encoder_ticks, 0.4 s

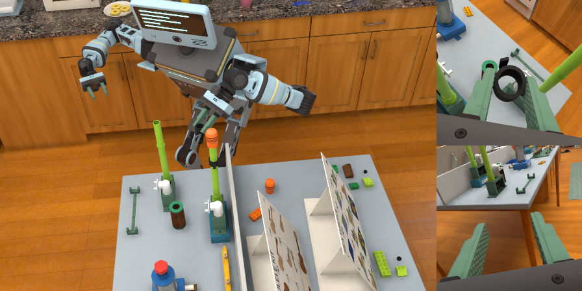R joints 140 116 -115 129 -18 42 -88, 383 -338 159, 54 83 -10, 84 -55 1, 48. L joints 150 69 -77 111 -90 72 27, 547 320 373, 78 -27 -57, -33 -95 0, 32. Torso joints 333. Base. Camera 1553 1040 1514, -59 -38 -71, -50 86 -5
3641,3366,737,3518,1848,2522,1051,48,3757,2838,1167,3307,1023,2871,2361,32,333,0,0,2048

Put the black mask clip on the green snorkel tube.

3640,3367,738,3519,1848,2522,1052,48,3794,2594,1166,3186,903,3044,2590,32,333,0,0,2048
